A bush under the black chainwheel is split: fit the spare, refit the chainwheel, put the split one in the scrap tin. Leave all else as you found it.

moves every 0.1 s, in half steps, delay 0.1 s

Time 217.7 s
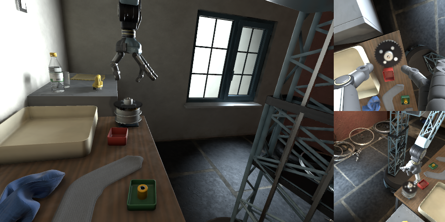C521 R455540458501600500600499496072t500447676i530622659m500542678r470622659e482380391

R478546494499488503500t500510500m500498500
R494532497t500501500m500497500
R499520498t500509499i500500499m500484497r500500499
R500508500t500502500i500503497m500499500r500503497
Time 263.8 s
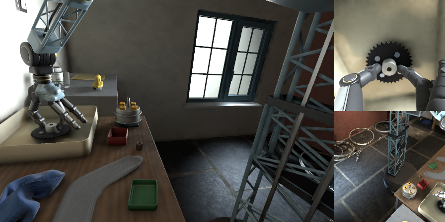C521 R387585412500600500600500501038t500468675i530625657m500529678r470621660e474450372

Rt500525491i500493506m500462484r500496503
Rt500528489i500491508m500460480r500494505
Rt500530488i500494505m500459480r500495504
Ri500495504r500496503
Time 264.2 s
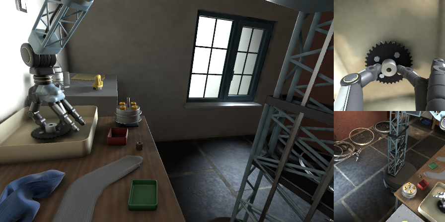C521 R387585412500600500600500501034t500469675i530614666m500526677r470613667e474450372

Rt500529489i500495503r500496502
Rr500497502
R500496500i500497502r500498501
Ri500494503r500495503
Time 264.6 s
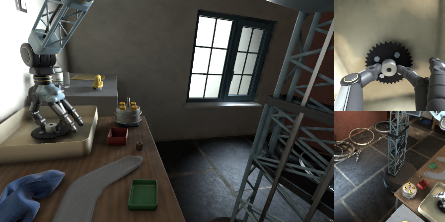C521 R387585412500600500600500501034t500469675i530608670m500526677r470609670e474450372

R497494499
hold
R500496500i500495503r500496502
Ri500494503
